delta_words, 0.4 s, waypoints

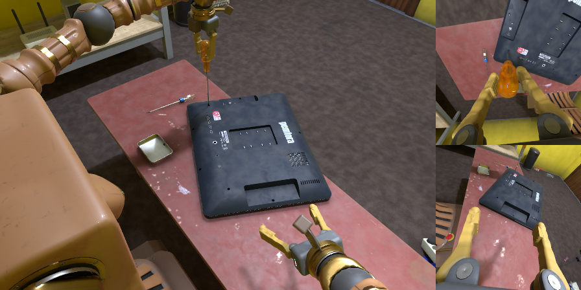R 140 627 355, -29 47 84, 92 -9 37, 100. L -46 578 919, 1 100 2, 70 0 -72, 31. Camera 846, -1 74 68, 100 1 0

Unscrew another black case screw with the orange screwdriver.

R right 0 tipaway 0 L right 0 tipaway 1 cw 60 tipleft 1 close 9
